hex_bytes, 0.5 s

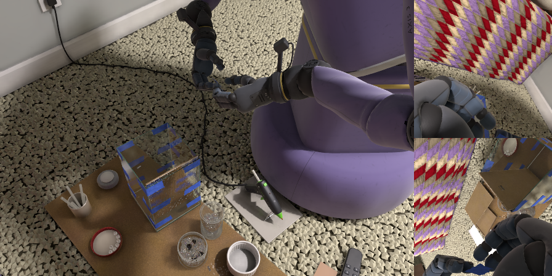R 23 498 621, 52 -17 -84, -35 85 -39, 32, tips 17 18 106, 26 65 106, 7 65 106. L 43 496 580, -52 37 77, 71 -31 63, 14, tips 17 -26 105, 26 -55 106, 7 -55 106. Camera 942, 0 76 65, 100 0 0

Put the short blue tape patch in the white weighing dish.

8008008008008008009F98008008008008008008007E380280F81080E7C37CC642DC18017E180180082880080080B800
